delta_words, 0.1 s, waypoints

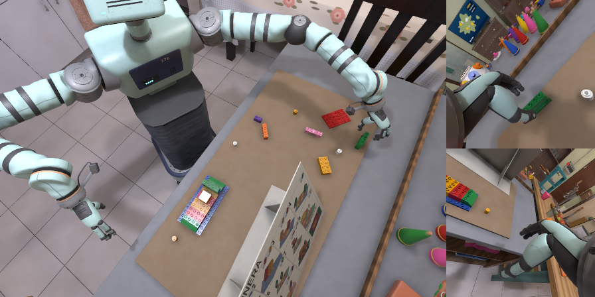R -381 669 105, 0 100 0, 51 0 -86, 76, tips 12 -5 104, 17 84 105, 3 84 105. L 475 735 407, 0 100 0, -77 0 63, 45, tips 13 -10 104, 18 -68 105, 3 -68 105. Base. Camera 819, -5 90 44, 100 6 0

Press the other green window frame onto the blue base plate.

R left 1 open 1t500500500i500500500m500500500 L right 2 down 7 ccw 1 open 1t500500500i500500500m500500500 B500500500
